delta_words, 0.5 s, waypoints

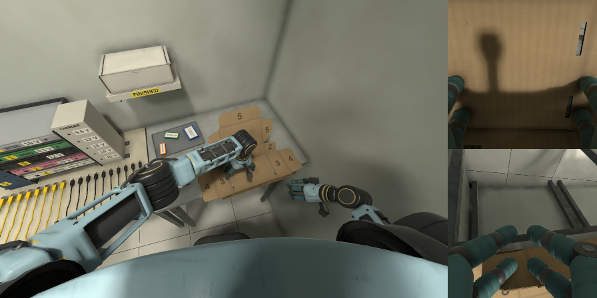R 286 648 225, -42 80 42, -87 -21 -45, 8, tips 19 -12 131, 19 12 131, -19 12 131, -19 -13 131. L 68 666 314, 0 100 0, -94 0 -34, 109, tips 19 63 131, 19 -63 131, -19 -63 131, -19 63 131. Base. Head -7 57. Camera 1480, 0 84 54, 100 0 0

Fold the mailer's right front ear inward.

R right 24 down 6 away 14 tipaway 1 ccw 1 tipleft 3 open 1t500500500i500500501m500500500r500501500 L left 1 down 12 near 1 tipaway 0 close 15t499496502i500503501m500501500r500495501 B500500500
